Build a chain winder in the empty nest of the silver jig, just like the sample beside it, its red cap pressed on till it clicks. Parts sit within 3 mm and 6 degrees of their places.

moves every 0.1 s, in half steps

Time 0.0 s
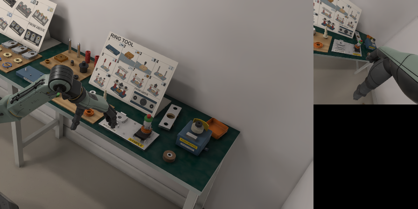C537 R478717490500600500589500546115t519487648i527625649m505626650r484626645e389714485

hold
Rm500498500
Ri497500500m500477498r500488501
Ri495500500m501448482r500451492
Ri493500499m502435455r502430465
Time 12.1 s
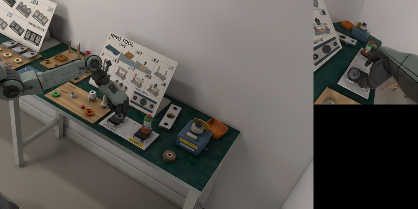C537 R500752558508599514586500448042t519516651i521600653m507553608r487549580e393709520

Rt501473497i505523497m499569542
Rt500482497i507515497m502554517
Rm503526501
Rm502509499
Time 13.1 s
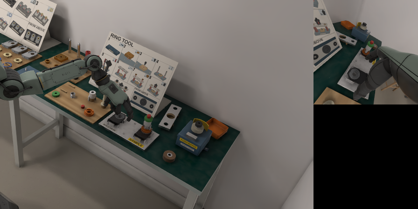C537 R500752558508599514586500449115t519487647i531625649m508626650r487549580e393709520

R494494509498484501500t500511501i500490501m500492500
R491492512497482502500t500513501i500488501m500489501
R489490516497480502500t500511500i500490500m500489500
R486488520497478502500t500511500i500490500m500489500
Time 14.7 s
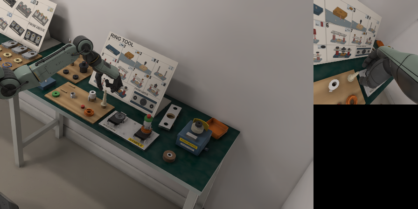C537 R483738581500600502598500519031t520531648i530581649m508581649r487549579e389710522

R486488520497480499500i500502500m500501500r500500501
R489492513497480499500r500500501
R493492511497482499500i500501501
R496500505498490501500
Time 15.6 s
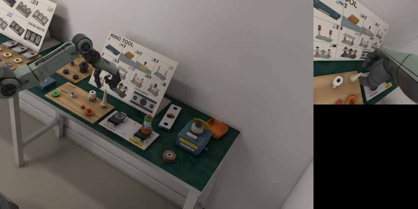C537 R481737584500600500594500533036t519528649i531584650m508584650r487549580e389710523

R499522498
R499544498
R499562498
R500568500
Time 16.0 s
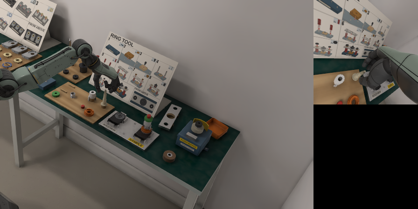C537 R481745584500600500594500533036t519528649i531584650m508584650r487549580e387711521

R500566500
R500554500
R500538500
R499524498
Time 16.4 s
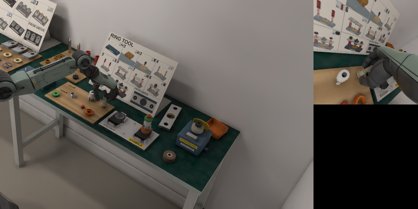C537 R481757584500600500594500533036t519528649i531584650m508584650r487549580e385712520

R499512498
hold
hold
Rt500503500i500498500m500499500
Rt500506500i500495500m500496500
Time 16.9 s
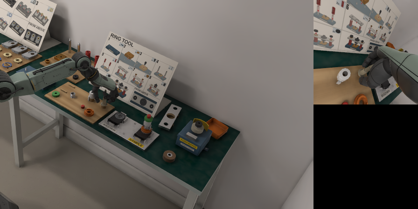C537 R481759584500600500594500533036t519529649i531583650m508584650r487549580e385713520

Ri500495500
Rt500505500i500495500m500496500
Rt500504500i500495500m500496500
Rt500504500i500495500m500496500
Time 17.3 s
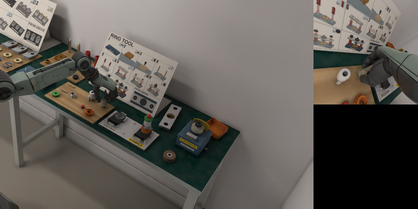C537 R481759584500600500594500533023t520535649i531577650m508579650r487549580e385713520

Rt500504500i500494500m500496500
Rt500504500i500494500m500496500
Rt500505500i500494500m500496500
Rt500505500i500495500m500496500
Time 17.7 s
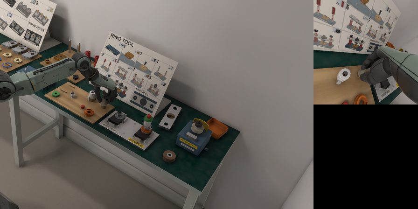C537 R481759584500600500594500533013t520540649i531571650m508574650r487549580e385713520

Rt500502500i500499500m500495500
Rt500499499m500495500
Rt501510497i499493498m500497498r500500499
R500500500501500502500t501518494i498490497m500495497r500500496
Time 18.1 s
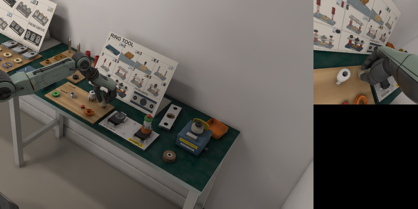C537 R481759584500600500594500533010t520540649i531569650m508570650r487549579e385713520

Rt501521493i498490496m500495496
Rt502518494i498490496m500493497r500500496
Rr500500497
Rm499491497r500500497
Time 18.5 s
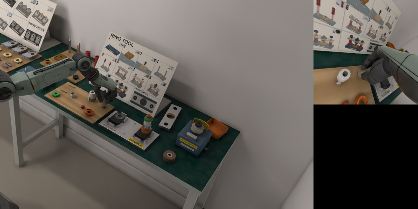C537 R481759584499600500594500533007t519544648i531568650m508572650r487549575e385712520

Rr500500497
R500496500m499491496r500501497
R498482501
R500464500r500501497
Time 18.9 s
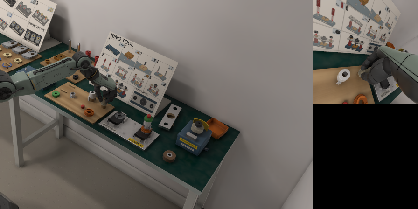C537 R481757584500600500594500533007t519543648i531568650m507571650r487549571e385712520

R502458496501500497500
R510460489
R527470472r500501498
R547476455501500497500
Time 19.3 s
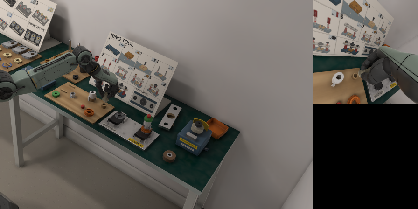C537 R484749581501600501594499533007t519543648i531568650m507571650r487550569e387712519

R563488438
R571494431t503518494r500501500
R561504439501500497500t503520493i497489496m500490495
R547514455t504523492i497488496m500489495
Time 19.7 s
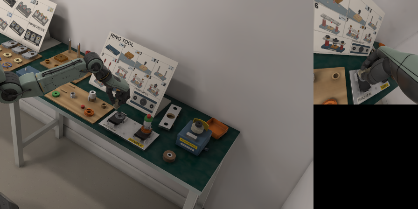C537 R498747567503600501594497534007t519544648i531568650m508571649r487551568e394709516

R524522474t504524491i497487495m500488494
R508522490501500497500
R502514499t503520493i498488496m499490495
R500506500t503516495i498491497m499492496
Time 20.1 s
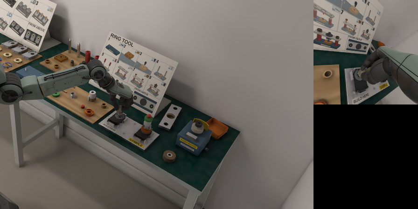C537 R502752564504600502594496534007t519544648i531567650m508571649r487552568e395709514

hold
hold
hold
hold
R502500503498500501500
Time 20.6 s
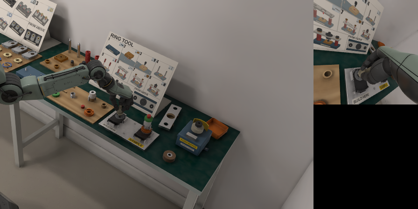C537 R502752564504600502594496533007t519543648i531567650m507571649r487552568e395709514

R503502505497500502500
R502504503
R501508502
R500510500
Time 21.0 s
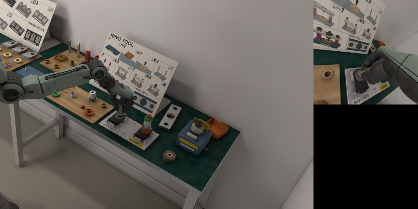C537 R502753565503600500594497534007t519543648i531567650m507571649r487552568e396708515

R500508500
R500508500
R500510500
R500510500
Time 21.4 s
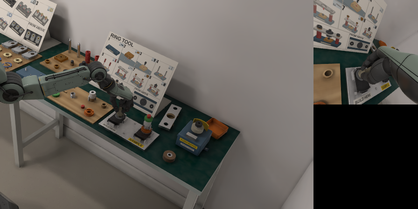C537 R502755565503600500594497534007t519543648i531567650m507571649r487552568e396709515

R500508500
R500510500
R500510500t502512496i498493497m500494497
R500506500t501504499i499498499m500498499
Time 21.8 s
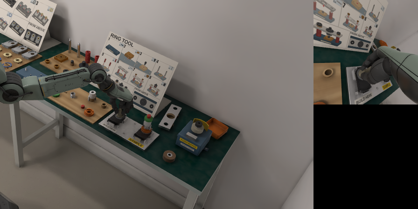C537 R502757565503600500594497534007t519543648i531567650m507571649r487552568e395709515

Rt500499500i500501500m500501500
hold
Rt500499500m500501500
Rt500499500i500501500m500501500
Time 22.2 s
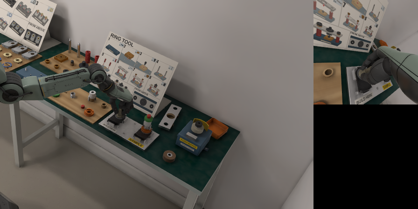C537 R502758565503600500594497534010t519542649i531569651m507573649r487552568e395709515

Rt500497500i500503500m500503500
Rt500493500i500509500m500507500r500499503
Rt500492500i500512499m501510500r500497507
Ri500508499m501507500r500497508
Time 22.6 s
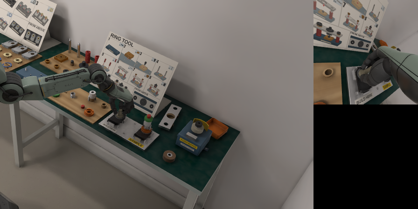C537 R502758565503600500594497534023t519536649i531577650m507580649r487550571e395709515

Rm501502500r500498508
Rm500498500
Ri500499500m500497500r500500503
Rr500500502
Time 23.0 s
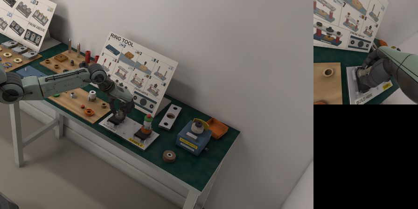C537 R502758565503600500594497534028t519533649i531580650m508580649r487548579e395709515

hold
hold
R500480500
R500460500
R500442500498498501500
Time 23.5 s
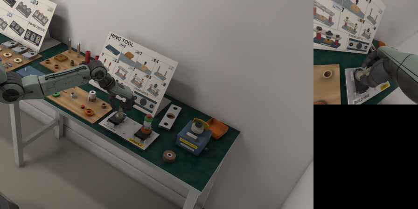C537 R502752565503600500594497534028t519533649i531579650m508580649r487548580e396709515

R500432500498496501500t500497500i500503500m500502500
R500428500501496502500t500494500i500506500m500506500
R498434501499494503500t500491500i500509500m500509500
R494448501499494503500t501489500i500511500m500511500
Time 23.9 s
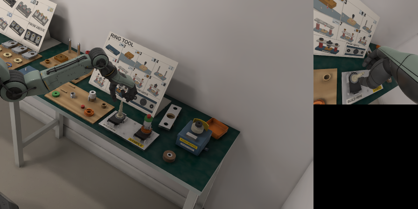C537 R502737565503600500593498537042t519526649i531587650m508587649r487548580e399707516

R482464501501494502500t501489500i500511500m500511500
R460488503501494502500
R438508505499494503500t500496500
R418526508499494503500
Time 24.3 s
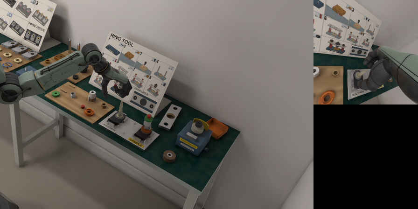C537 R491735566502600500591498541060t520517649i531596650m508596649r487548580e394709515

R410540510498494501500
R410552510499494503500
R415558507499494503500
R429564506501494502500
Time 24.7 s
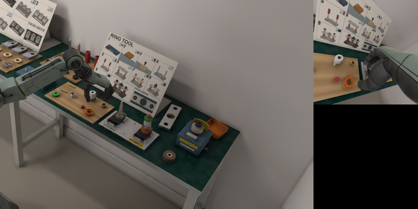C537 R472747567501600500589499545060t520517649i531596650m508596649r487548580e378717510

R445568505501496502500
R469558503501496502500
R489540502
R498522501501498502500
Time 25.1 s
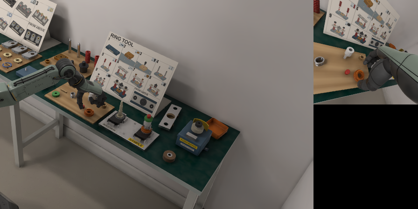C537 R466758568500600500588500547060t520517649i531596650m508596649r487548580e370720506

hold
hold
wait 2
R502516499
R502530499497500499500
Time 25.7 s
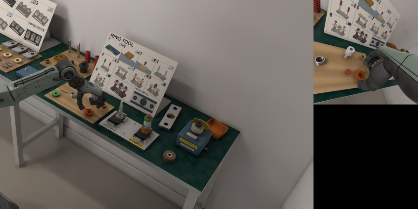C537 R466759568500600501588500548060t520517649i531596650m508596649r487548580e370720506

R502534499
R500528500
R500522500
R500516500
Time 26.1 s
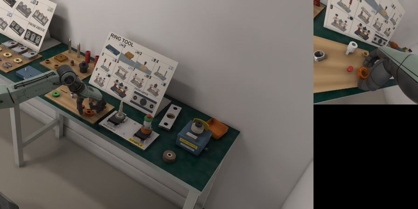C537 R467766568500600499588500548060t520517649i531596650m508596649r487548580e369720506

R500508500
R497504499
hold
R500502500t500504500i500496500m500497500
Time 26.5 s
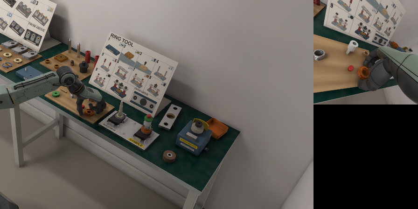C537 R466767568500600499588500548060t519517649i531596650m508596649r487548580e369720506

Rt500508500i500493500m500494500
Rt500511500i500489500m500490500
Rt500512500i500488500m500489500
Rt500511500i500490500m500489500
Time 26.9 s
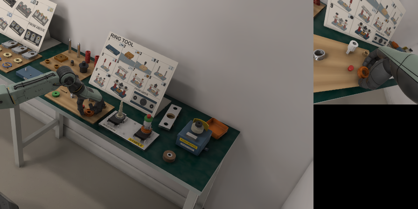C537 R466767567500600499588500548044t519523649i531586650m508587650r487548580e369720506

Rt500503499i500501500m500501500
Rt501508498i499500499m500500499r500501497
Rt501513497i499498499m500499498r500500496
Ri499496499m500496498
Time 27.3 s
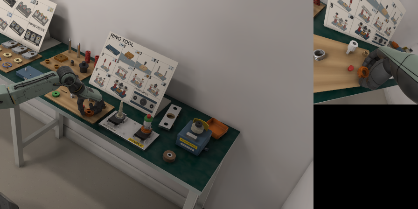C537 R466767568500600499588500548041t519526648i531586649m508586649r487549577e369720506

R500502500t501512498i499494499m500494498r500500497
Rm500494499r500500497
Rr500500497
Rr500500497
